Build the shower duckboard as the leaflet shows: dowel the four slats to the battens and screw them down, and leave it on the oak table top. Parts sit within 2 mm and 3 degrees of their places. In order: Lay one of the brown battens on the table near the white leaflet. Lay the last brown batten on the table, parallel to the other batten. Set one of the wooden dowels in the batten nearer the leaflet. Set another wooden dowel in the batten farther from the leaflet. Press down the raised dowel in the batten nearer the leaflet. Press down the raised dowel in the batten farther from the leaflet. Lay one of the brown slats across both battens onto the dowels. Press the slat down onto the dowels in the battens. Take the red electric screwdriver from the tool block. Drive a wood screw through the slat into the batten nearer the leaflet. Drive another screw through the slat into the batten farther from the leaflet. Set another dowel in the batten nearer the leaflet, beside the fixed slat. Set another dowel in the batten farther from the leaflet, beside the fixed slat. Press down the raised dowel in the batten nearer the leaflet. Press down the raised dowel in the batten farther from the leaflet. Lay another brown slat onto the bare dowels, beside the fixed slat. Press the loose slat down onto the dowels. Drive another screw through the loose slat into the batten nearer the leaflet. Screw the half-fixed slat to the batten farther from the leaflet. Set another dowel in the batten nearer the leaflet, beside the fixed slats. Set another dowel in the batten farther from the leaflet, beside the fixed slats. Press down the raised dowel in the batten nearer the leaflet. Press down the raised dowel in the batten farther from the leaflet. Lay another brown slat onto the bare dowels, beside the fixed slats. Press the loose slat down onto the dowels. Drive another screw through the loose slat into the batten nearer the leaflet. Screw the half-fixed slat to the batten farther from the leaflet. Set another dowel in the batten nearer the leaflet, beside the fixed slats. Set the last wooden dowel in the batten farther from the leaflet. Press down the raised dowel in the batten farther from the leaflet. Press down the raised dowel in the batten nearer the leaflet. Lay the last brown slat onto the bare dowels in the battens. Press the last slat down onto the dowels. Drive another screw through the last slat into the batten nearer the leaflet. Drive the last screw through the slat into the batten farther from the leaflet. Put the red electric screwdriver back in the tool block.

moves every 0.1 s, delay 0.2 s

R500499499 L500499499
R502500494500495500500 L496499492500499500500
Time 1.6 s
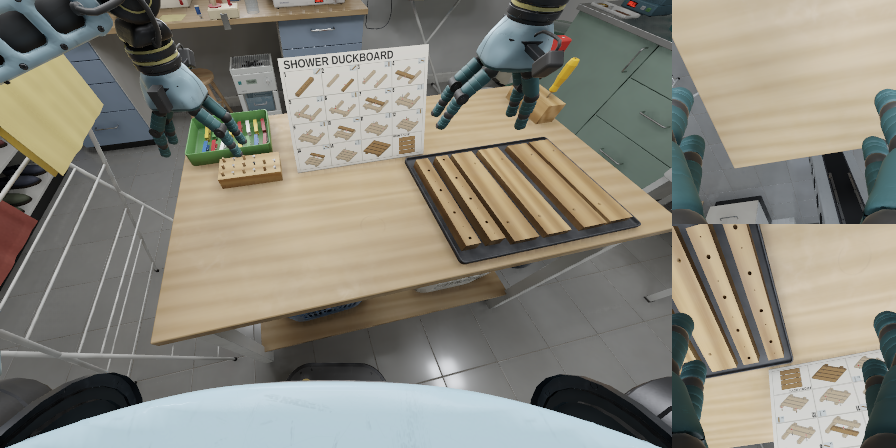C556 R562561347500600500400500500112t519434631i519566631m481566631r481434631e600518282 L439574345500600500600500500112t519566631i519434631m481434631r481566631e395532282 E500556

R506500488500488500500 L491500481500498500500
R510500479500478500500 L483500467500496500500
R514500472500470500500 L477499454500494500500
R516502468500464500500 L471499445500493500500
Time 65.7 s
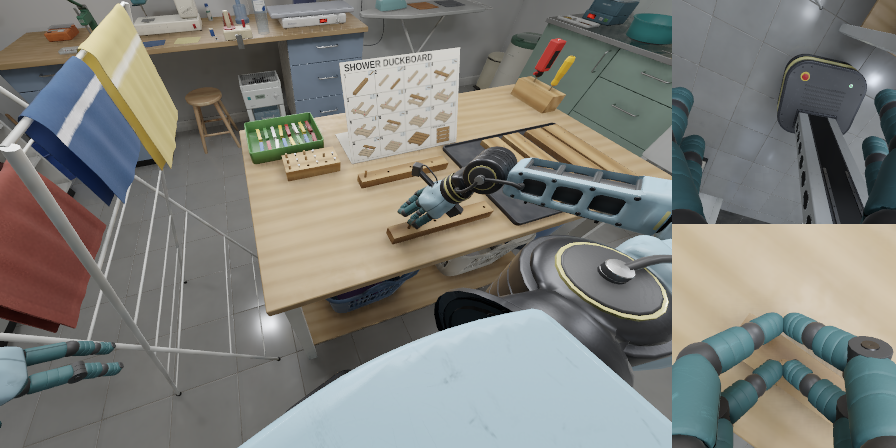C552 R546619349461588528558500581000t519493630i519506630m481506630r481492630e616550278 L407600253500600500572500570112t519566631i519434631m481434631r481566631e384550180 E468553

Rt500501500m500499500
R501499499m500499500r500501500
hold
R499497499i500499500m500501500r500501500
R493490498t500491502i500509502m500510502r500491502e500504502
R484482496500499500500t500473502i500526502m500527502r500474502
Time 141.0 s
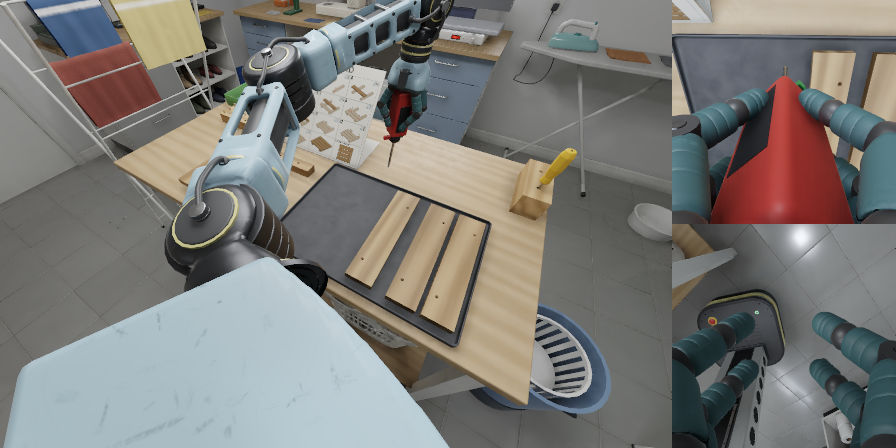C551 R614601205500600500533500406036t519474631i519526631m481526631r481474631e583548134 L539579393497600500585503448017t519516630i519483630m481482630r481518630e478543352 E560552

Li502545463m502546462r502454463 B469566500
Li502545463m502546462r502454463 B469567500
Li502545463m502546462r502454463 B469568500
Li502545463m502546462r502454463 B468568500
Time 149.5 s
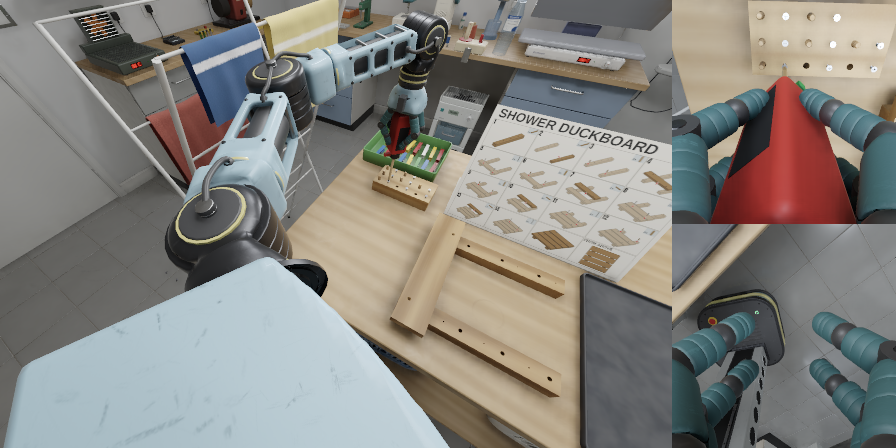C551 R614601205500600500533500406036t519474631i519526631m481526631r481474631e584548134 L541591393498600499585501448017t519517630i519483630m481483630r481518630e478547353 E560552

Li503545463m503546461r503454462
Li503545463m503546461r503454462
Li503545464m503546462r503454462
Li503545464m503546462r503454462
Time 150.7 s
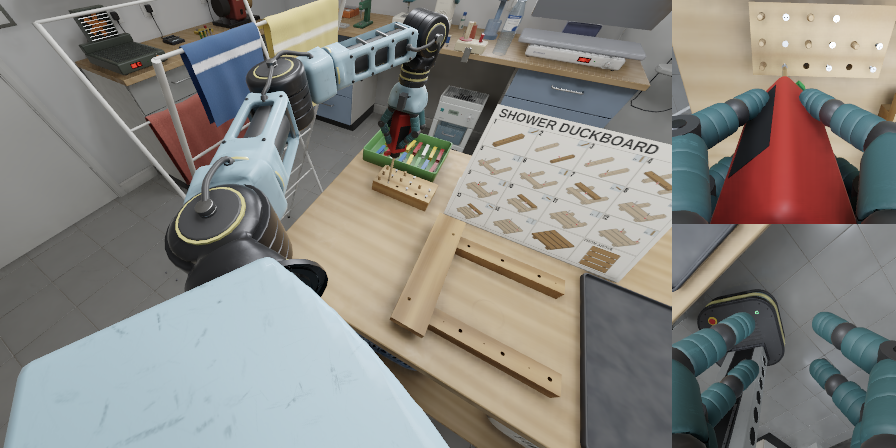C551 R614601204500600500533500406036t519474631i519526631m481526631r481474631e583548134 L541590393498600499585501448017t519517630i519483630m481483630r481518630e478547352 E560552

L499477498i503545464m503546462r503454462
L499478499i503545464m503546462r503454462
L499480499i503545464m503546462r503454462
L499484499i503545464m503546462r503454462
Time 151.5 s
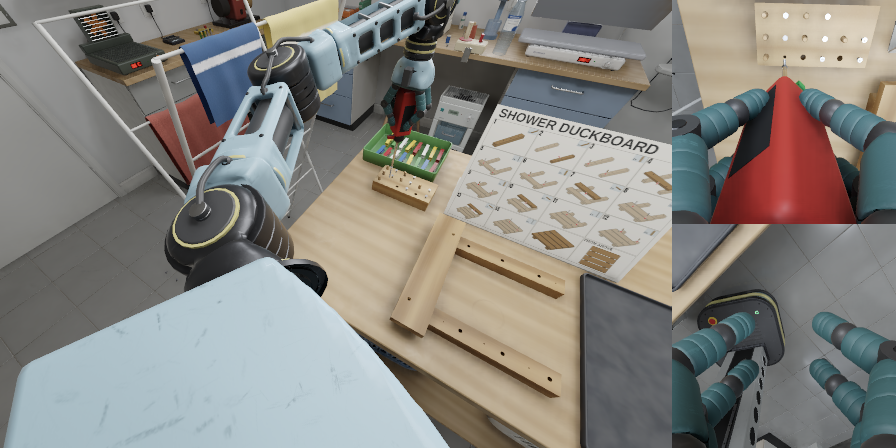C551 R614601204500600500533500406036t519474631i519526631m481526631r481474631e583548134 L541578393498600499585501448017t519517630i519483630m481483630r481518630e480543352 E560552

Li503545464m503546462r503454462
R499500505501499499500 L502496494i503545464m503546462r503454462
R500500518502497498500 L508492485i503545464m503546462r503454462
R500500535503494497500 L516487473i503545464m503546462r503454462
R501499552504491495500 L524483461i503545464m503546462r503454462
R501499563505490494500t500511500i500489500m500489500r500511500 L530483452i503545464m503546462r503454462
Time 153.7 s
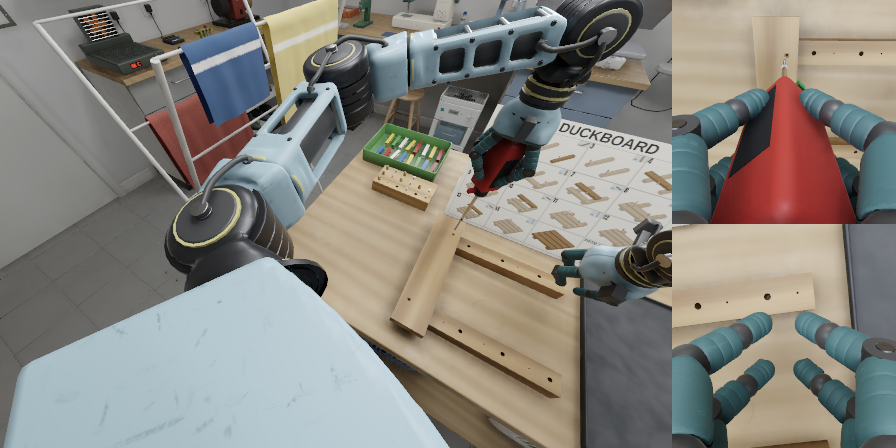C551 R616612308523591534581502441014t519485631i519515631m481515631r481485631e595551213 L575577341498600500585502448017t519517630i519483630m481483630r481518630e501540346 E560552

R500514528504494496500 Li503545463m503546461r503454461
R501509517504496497500 Li503545463m503546461r503454461
Li503545463m503546461r503454461
R500501502 Li503545463m503546461r503454461
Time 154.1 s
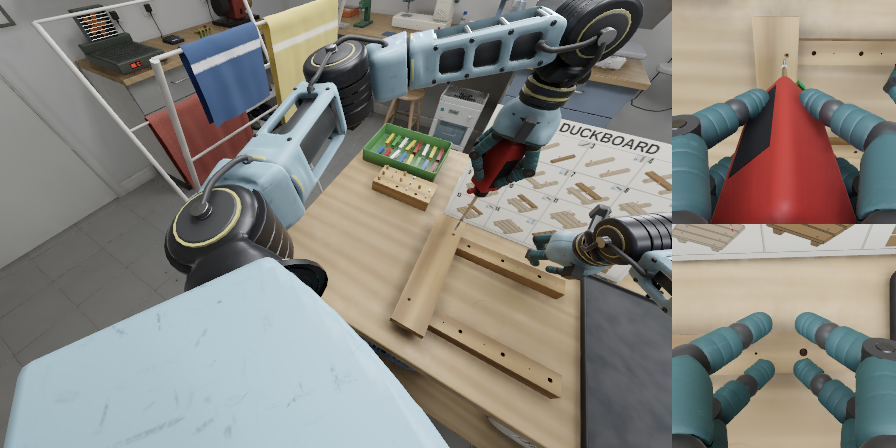C551 R616618320524589539585500447014t519485631i519515631m481515631r481485631e588557223 L575577341498600499585501448017t519517630i519483630m481483630r481518630e501540346 E560552

Li503545463m503546461r503454461
Li504545463m503546461r503454461
Li504545463m503546461r503454461
R500503497 Li504545463m503546461r503454461
R500512496 Li504545463m503546461r503454461
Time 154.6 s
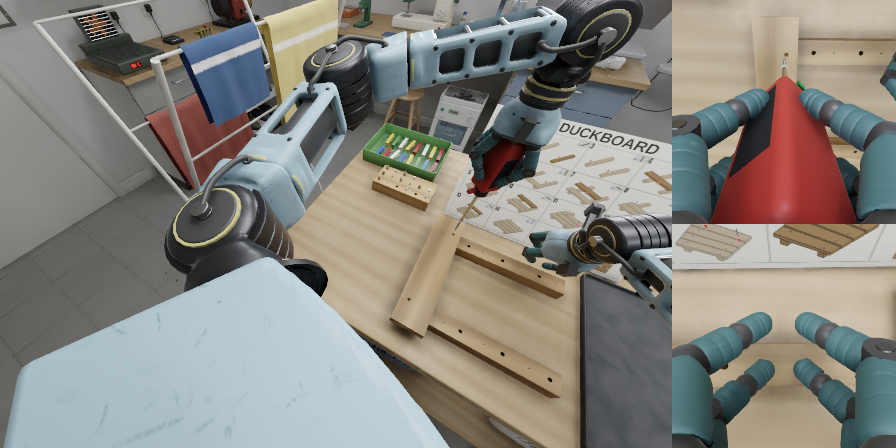C551 R616619322525588541585500448014t519485631i519515631m481515631r481485631e588557224 L575577341498600499585501448017t519517630i519483630m481483630r481518630e501540346 E560552

R500518496 Li504545464m503546461r503454461
R500517497 Li504545464m503546461r503454461
R499514498 Li504545464m503546461r503454461
R499511499 Li504545463m503546461r503454461
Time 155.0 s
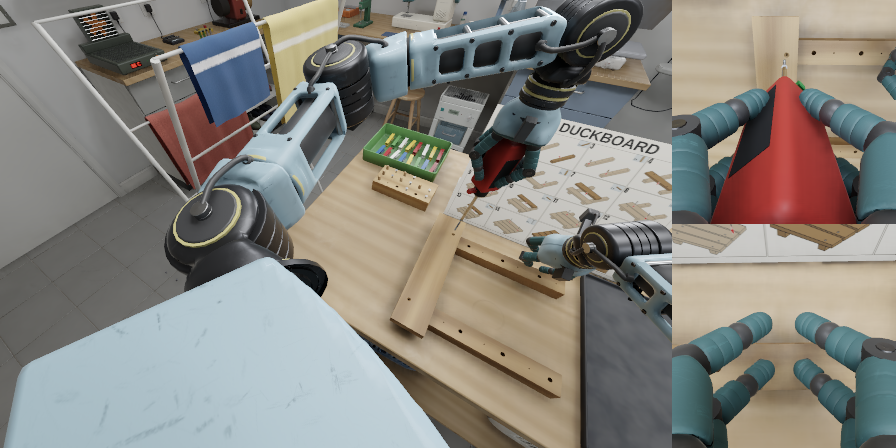C551 R617623321525588541585500448014t519485631i519515631m481515631r481485631e588559224 L575577341498600499585501448017t519517630i519483630m481483630r481518630e501540346 E560552

R499508499 Li504545464m503546461r503454461
R499506498 Li504545464m503546461r503454461
Rm500501500 Li504545464m503546461r503454461
L501499499i504545464m503546461r503454461
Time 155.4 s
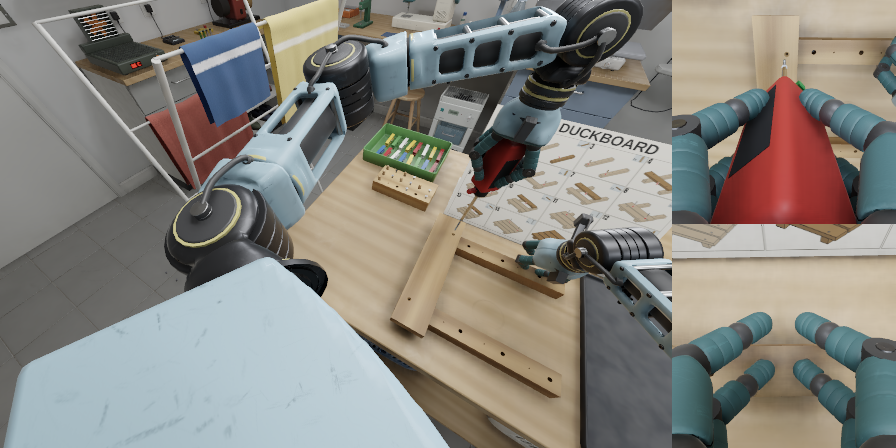C551 R617626322525588541585500448014t519485631i519515631m481514631r481486631e587561226 L575576342498600500585501448017t519517630i519483630m481483630r481518630e502540346 E560552

Li504545464m503546461r503454461
Rm500501501r500499501 Li504545464m504546461r503454461
L501500499i504545464m504546461r504454461
Rr500498501 L501503499500500499500t498471485i504545464m504546461r504454461
L502506500i504545464m504546461r504454461
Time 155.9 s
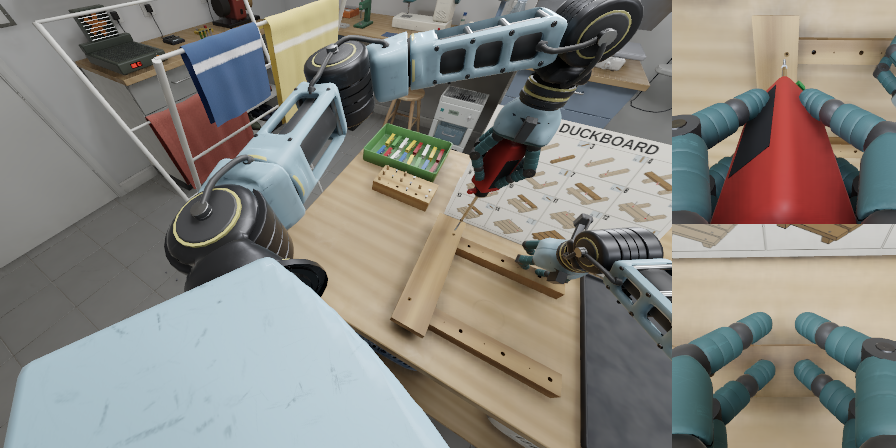C551 R617626322525588541585500448014t519485631i519515631m481515630r481486631e587561226 L575577342498600499585501448017t519517630i519483630m481483630r481518630e502540346 E560552

L501507500i504545464m504546461r504454461
L501506500500499499500i504545464m504546461r504454461
Rm500501502 Li504545464m504546461r504454461
Li504545464m504546461r504454461
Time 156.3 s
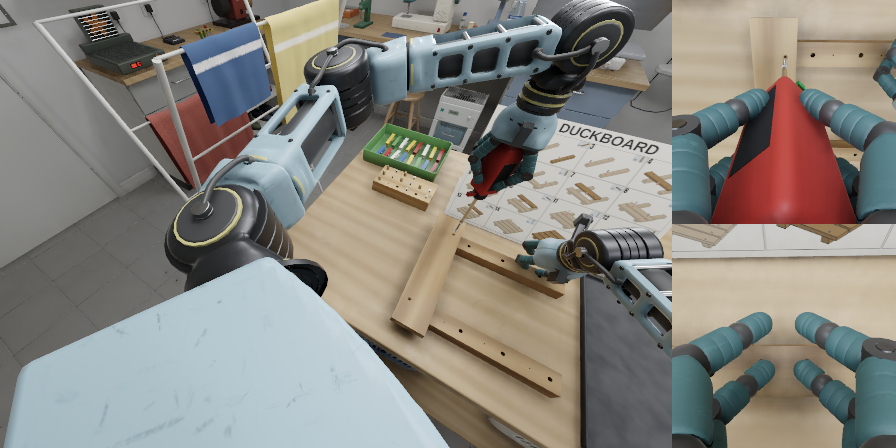C551 R617626322525588541585500448014t519485631i519515631m481515630r481486631e587561226 L576579342499600499585501448017t519517630i519483630m481483630r481518630e502541347 E560552

Rm500502502r500498502 Li504545464m504546461r504454461
Li504545464m504546461r504454461
R499506498500500500500 Li504545464m504546461r504454461
Li504545464m504546461r504454461
Rm500503501r500497501 Li504545464m504546461r504454461
L502499499i504545464m504546461r504454461
Li504545464m504546461r504454461
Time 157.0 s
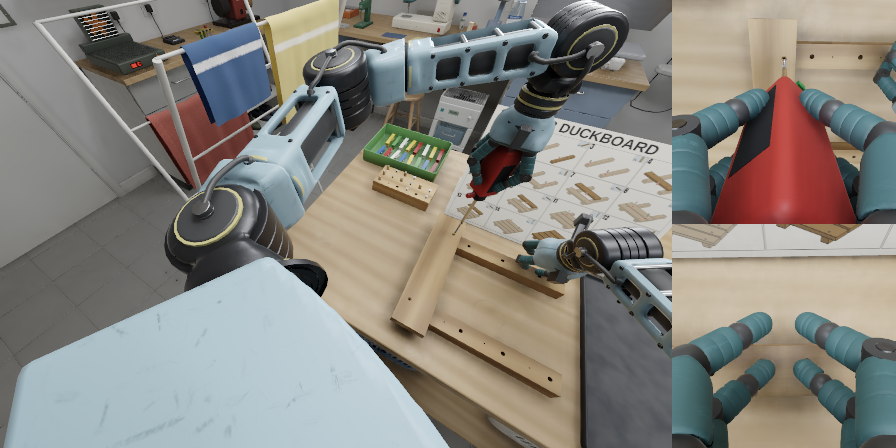C551 R617626322525588541585500448014t519485631i519515631m481514631r481486631e587561226 L576580342500600499586500448017t519517630i519483630m481483630r481518630e502541347 E560552

Li504545464m504546461r504454461
Li504545464m504546461r504454461
Li504545464m504546461r504454461
Rr500496501 Li504545464m504546461r504454461
Li504545464m504546461r504454461
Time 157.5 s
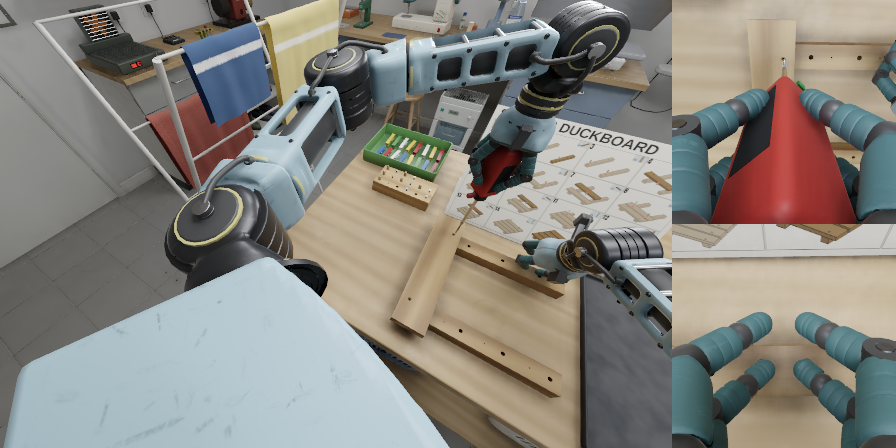C551 R617626322525588541585500448014t519485631i519515631m481515631r481486631e587561226 L576580342500600499586500448017t519517630i519483630m481483630r481518630e502541347 E560552

Li504545464m504546461r504454461
Rm500504502 Li504545464m504546461r504454461
L499501499i504545464m504546461r504454461
L498503499i504545464m504546461r504454461
Rr500496502 L498505499i504545464m504546461r504454461
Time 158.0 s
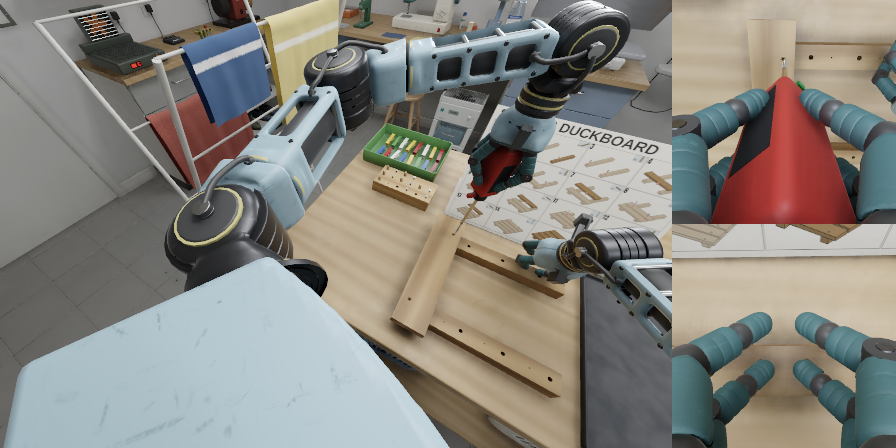C551 R617626322525588541585500448014t519485631i519515631m481514631r481485631e587561226 L576580342500600499586500448017t519517630i519483630m481483630r481518630e502541347 E560552

Rm500505502 L499505499i504545464m504546461r504454461
L500504498i504545464m504546461r504454461
Li504545463m504546461r504454460
Li504545463m504546461r504454460
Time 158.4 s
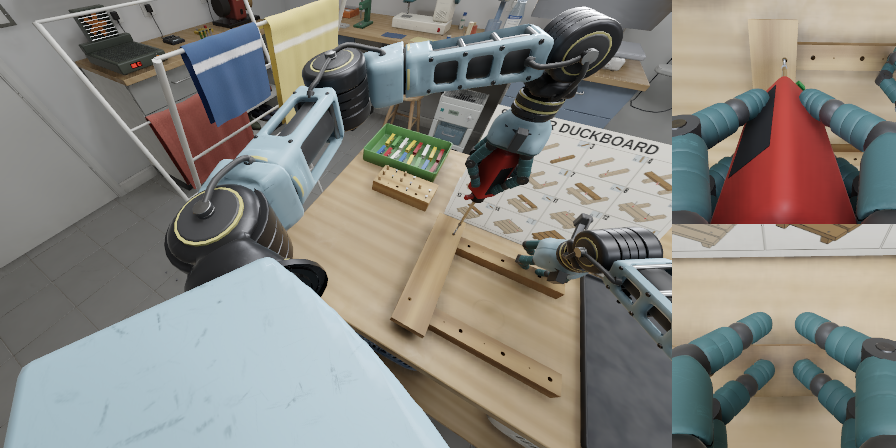C551 R617626322525588541585500448014t519485631i519515631m481514631r481485631e587561226 L576582342500600499586500448017t519517630i519483630m481483630r481518630e501542347 E560552

Rm500505502 Li504545464m504546461r504454461
Li504545464m504546461r504454461
Li504545463m504546461r504454460
Rr500495502 Li504545463m504546461r504454460
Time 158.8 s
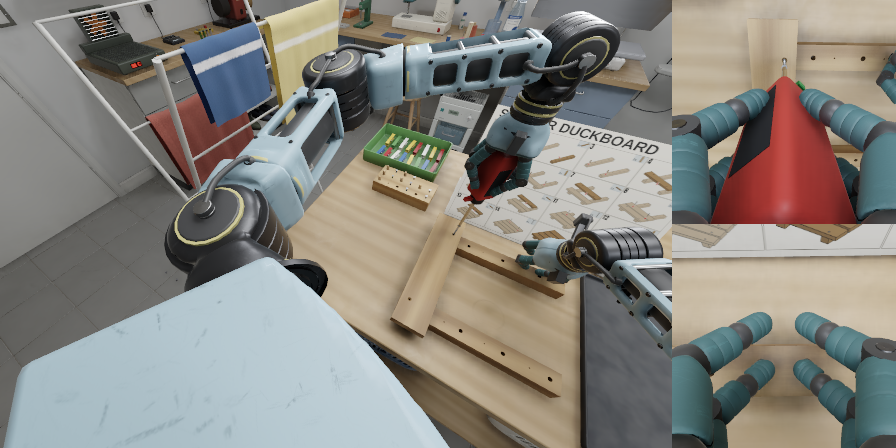C551 R617626322525588541585500448014t519485631i519515631m481514631r481485631e587561226 L576582342500600499586500448017t519517630i519483630m481483630r481518630e501543347 E560552

Rm500506502 Li504545464m504546461r504454460
L501499499i504545464m504546461r504454460
L501503499i504545464m504546461r504454460
L501507499i504545464m504546461r504454460
L501510499i504545464m504546461r504454460
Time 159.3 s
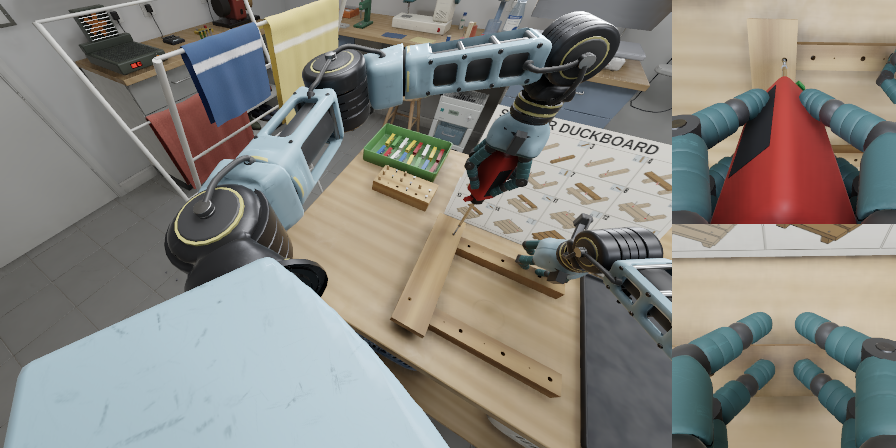C551 R617626322525588541585500448014t519485631i519515631m481515631r481486631e587561226 L576582342500600499586500448017t519517630i519483630m481483630r481518630e501543347 E560552

Rr500494502 L501510499i504545464m504546461r504454460
L501509499i504545464m504546461r504454460
L501507499i504545464m504546461r504454460
L500507499i504545464m504546461r504454460
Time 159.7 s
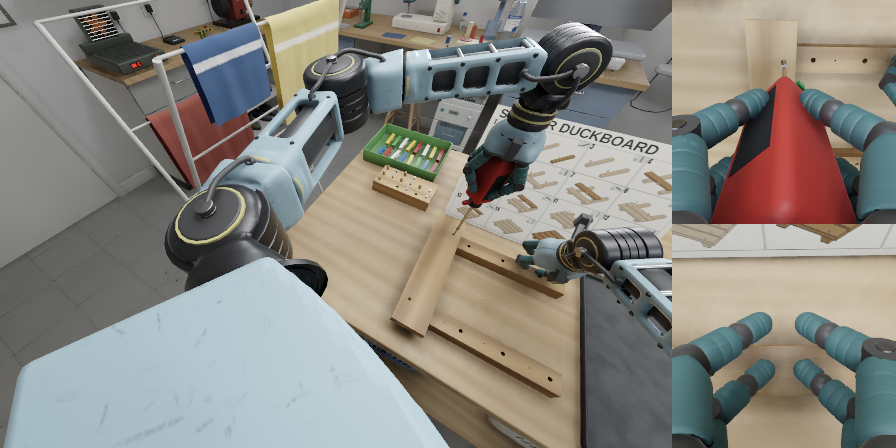C551 R617626322525588541585500448014t519485631i519515631m481515631r481486631e587561226 L576586342500600499586500448017t519517630i519483630m481483630r481518630e501544347 E560552

Rm500507502 L500509499i504545464m504546461r504454460
L500510500i504545464m504546461r504454460
L501511500i504545464m504545461r504454460
Rr500494502 Lt500468480i500544465m500545465r500454464
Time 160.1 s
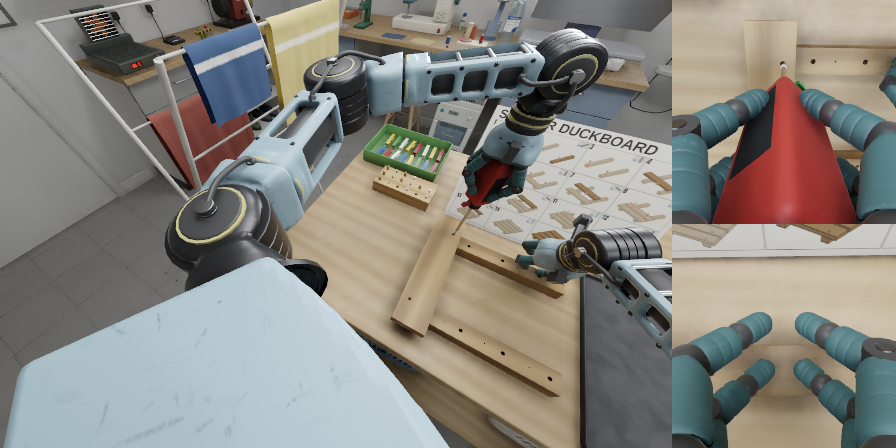C551 R617626322525587541585500448014t519485631i519515631m481515631r481486631e587562226 L576587342500600500586500448017t519517630i519483630m481483630r481518630e501544348 E560552

L501511500
Rm500506502
Rr500493502 L500511500
L501511501
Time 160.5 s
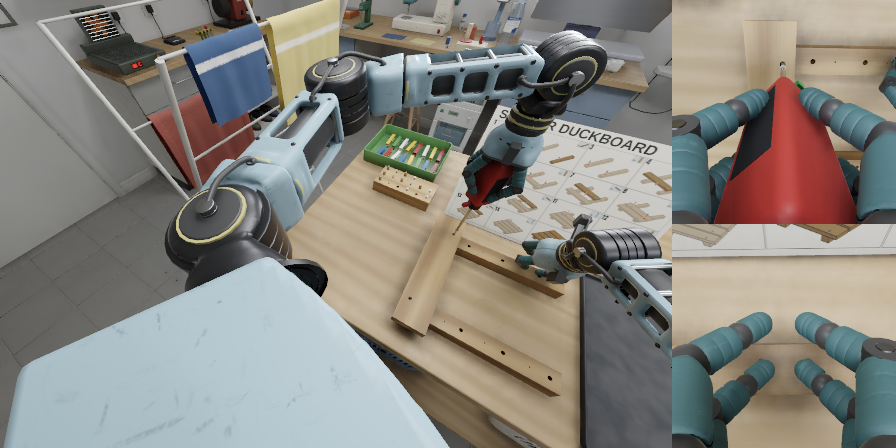C551 R618626322525587541585500448014t519485631i519515631m481515631r481485631e587562227 L577587342500600500586500449016t520516629i519483630m481483630r481518630e502545348 E560552

L501511501
L501511500
L500511500
Rm500506502 L500511500
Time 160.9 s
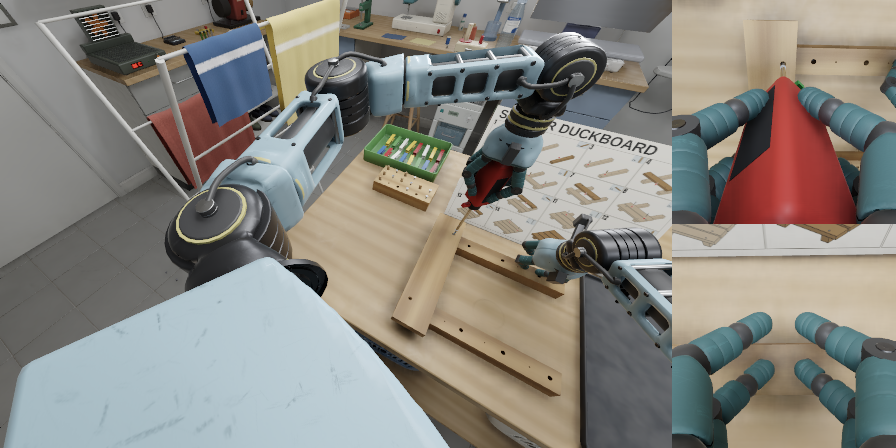C551 R618626322525587541585500448014t519485631i519515631m481515631r481485631e587562227 L577587343500600500586500449016t520516629i519483630m481483630r481518630e502545348 E560552

hold
L501511500
L501511500
L501511500
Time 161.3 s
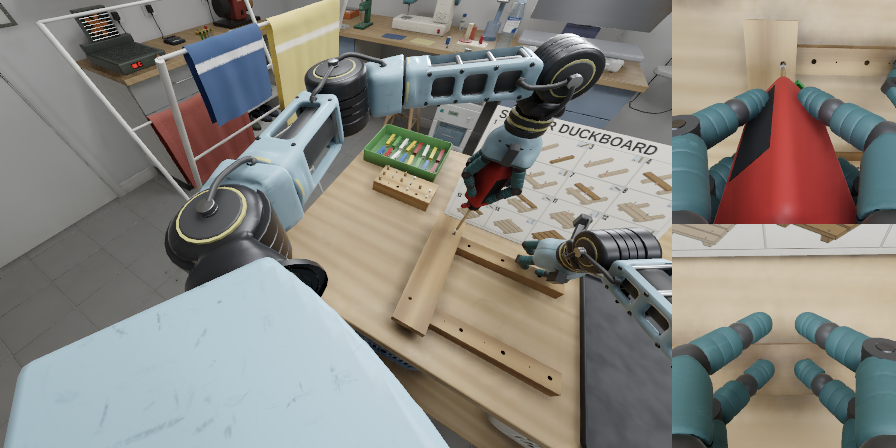C551 R618626322525587541585500448014t519485631i519515631m481515631r481485631e587562227 L577588343500600500586500449016t520516629i519483630m481483630r481518630e502545348 E560552

hold
L500511501
L500511501
L500511500
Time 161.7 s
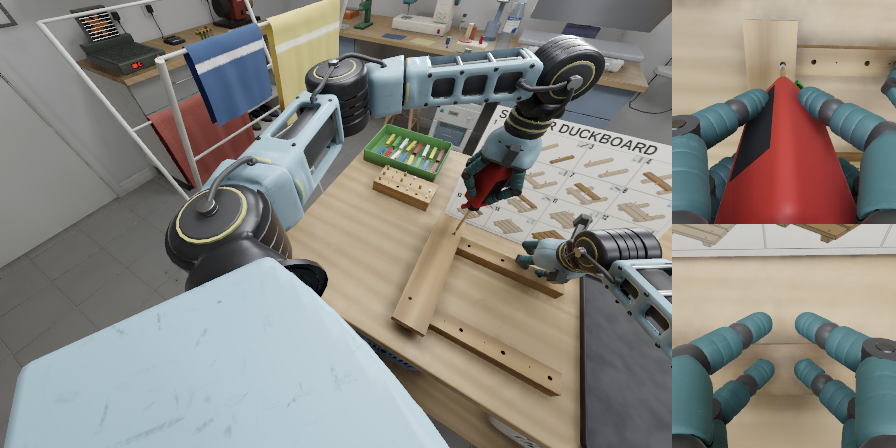C551 R618626322525587541585500448014t519485631i519515631m481515631r481485631e587562227 L577588342500600500586500449016t520516629i519483630m481483630r481518630e502545348 E560552

L501512500
hold
hold
hold
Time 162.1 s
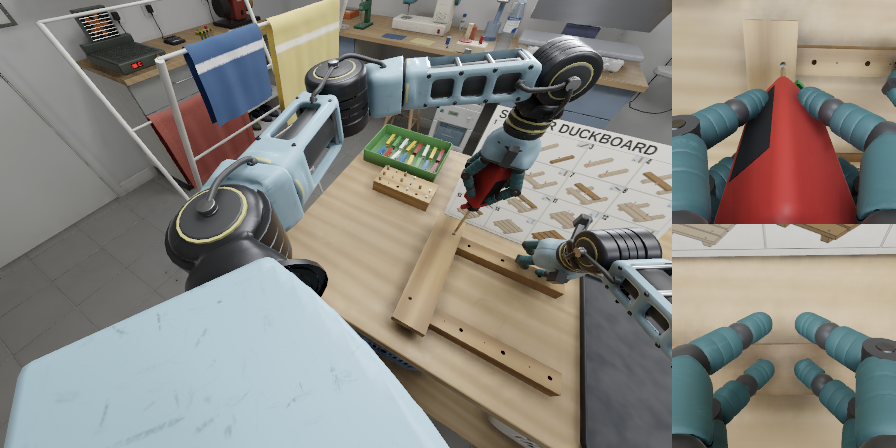C551 R618626322525587541585500448014t519485631i519515631m481515631r481485631e587562227 L577588343500600500586500449016t520516629i519483630m481483630r481518630e502545348 E560552

L500512500
hold
hold
hold
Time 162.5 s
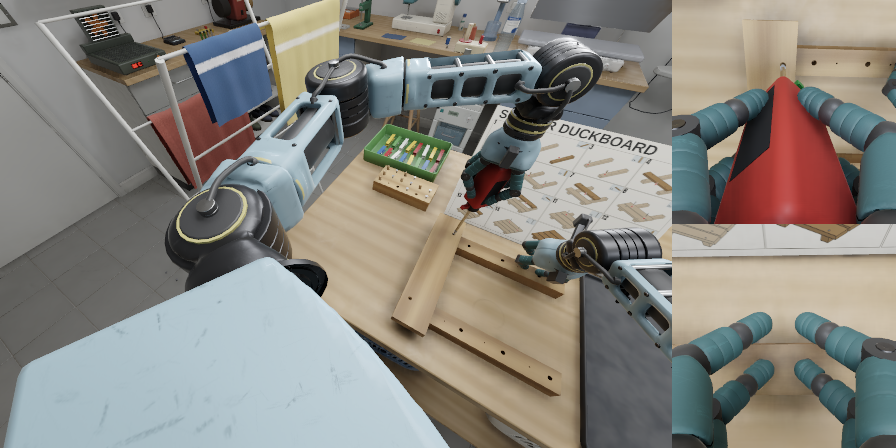C551 R618626322525587541585500448014t519485631i519515631m481515631r481485631e587562227 L577589343500600500586500449016t521516629i519483630m481483630r481518630e502545348 E560552

L501512501
hold
L501512500
L500512500
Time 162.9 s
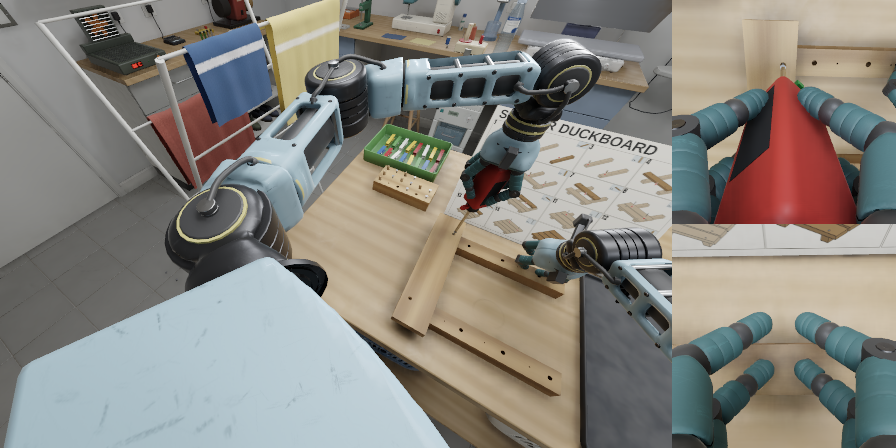C551 R618626322525587541585500448014t519485631i519515631m481515631r481485631e587562227 L577589343500600500586500449016t521516629i519483630m481483630r481518630e502546348 E560552

hold
L500512500
hold
L501512500
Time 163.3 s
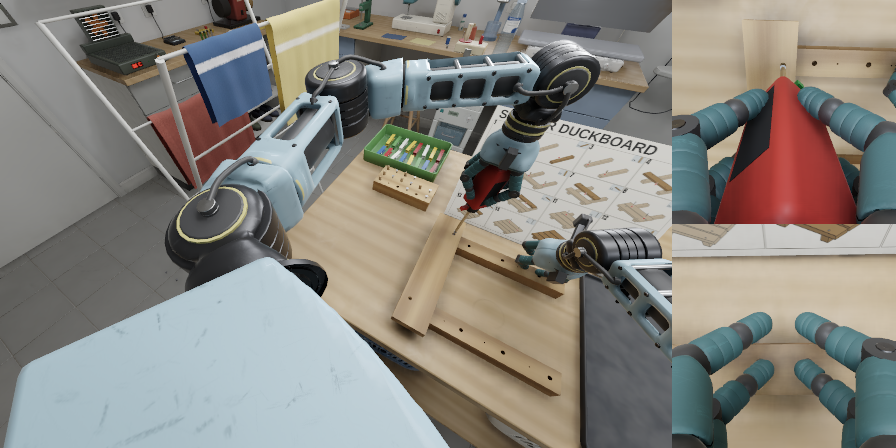C551 R618626322525587541585500448014t519485631i519515631m481515631r481485631e587562227 L577590343500600500586500449016t521516629i519483630m481483630r481518630e502546348 E560552

hold
L501512500
L500512500
L500512500
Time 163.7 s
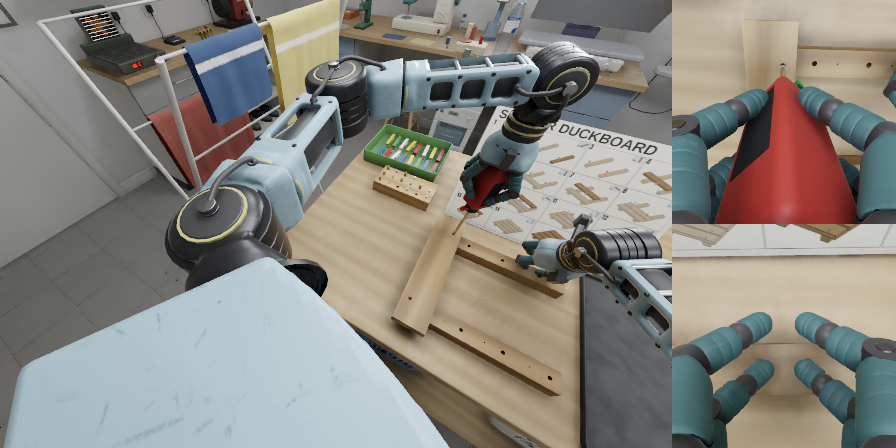C551 R618626322525587541585500448014t519485631i519515631m481515631r481485631e587562227 L577590343500600500586500450016t521516629i519483630m481483630r481518630e502546348 E560552

L500512501
hold
hold
L501512500
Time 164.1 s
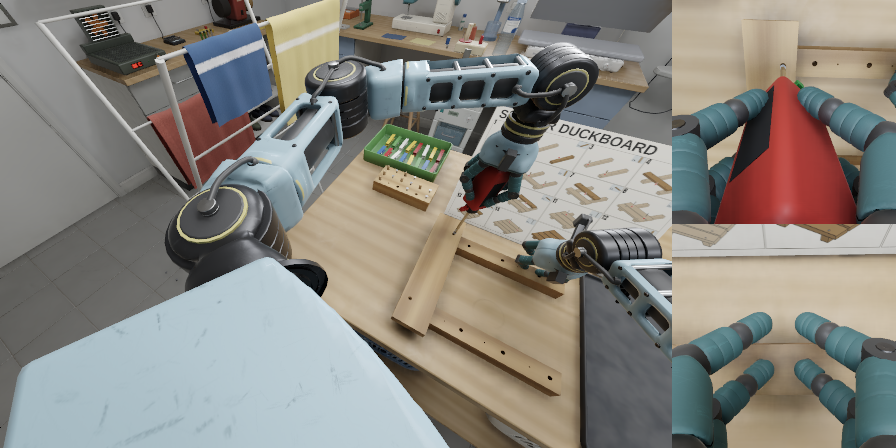C551 R618626322525587541585500448014t519485631i519515631m481515631r481485631e587562227 L577590343500600500586500450016t521516629i519483630m481483630r481518630e502546348 E560552

hold
Rm500505502
hold
hold
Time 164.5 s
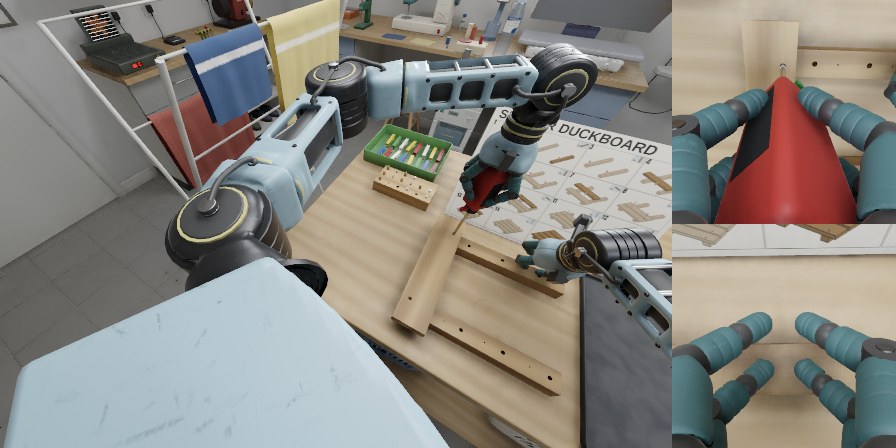C551 R618626322525587541585500448014t519485631i519515631m481515631r481485631e587562227 L577590343500600500586500450016t521516629i519483630m481484629r481518630e502546348 E560552

hold
L500512500
hold
Rm500506502
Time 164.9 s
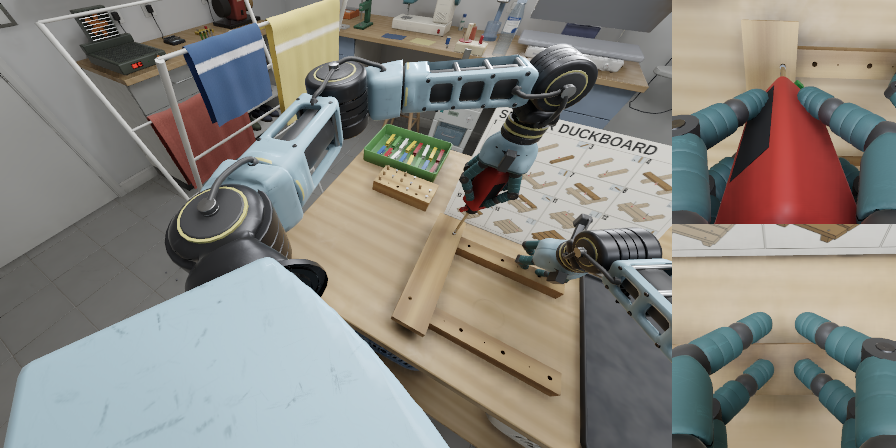C551 R618626322525587541585500448014t519485631i519515631m481515631r481485631e587562227 L577591343500600500586500450016t521516629i519483630m481484629r481518630e502546348 E560552

R500506500
L500512501
Rr500494501 L500513501
hold
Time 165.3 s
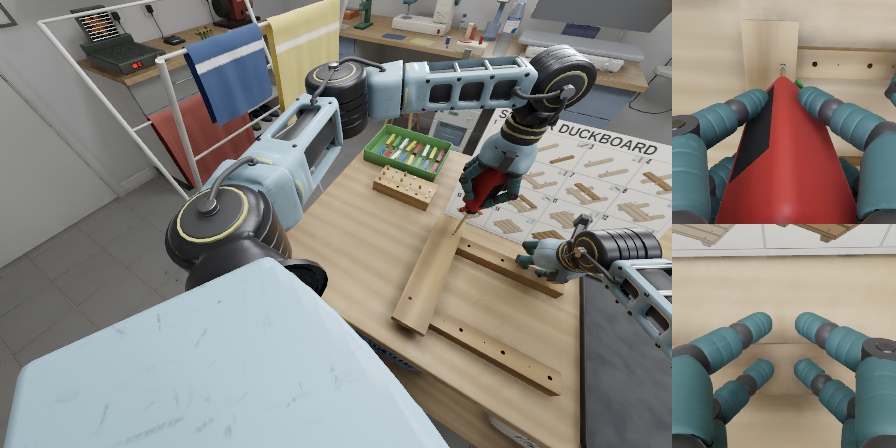C551 R618626322525587541585500448014t519485631i519515631m481515631r481485631e587562227 L577591343500600500586500450016t521516629i519483630m481484629r481518630e502546348 E560552

L501513500
hold
L501513500
Rr500496502 L500513501
